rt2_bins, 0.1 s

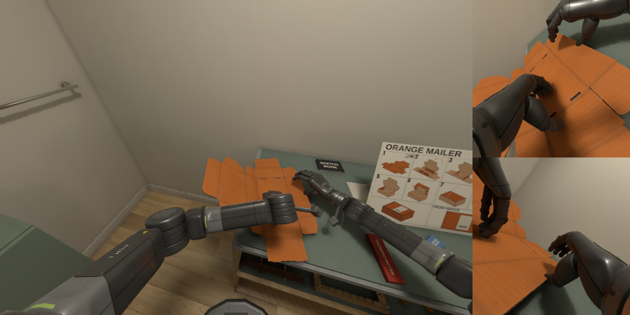R 553 -281 849, 59 45 -67, 53 41 74, 52, tips 14 12 124, 21 79 126, 4 79 125, -12 80 122, -28 81 109. L 434 -155 829, 1 -1 -100, -99 14 -1, 71, tips 15 -3 124, 21 -89 125, 4 -89 125, -13 -90 122, -27 -89 109. Base. Head 0 38. Camera 96 -3 1397, 76 0 -65, 0 -100 0

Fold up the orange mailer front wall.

0 128 129 130 128 128 128 123 128 128 128 128 128 128 128 128 128 128 128 128 128 128 128 128 128 126 128 128 128 69 128 128 128 128 128 128 128 128 128 128 128 128 128 128 128 128 128 128 128 128
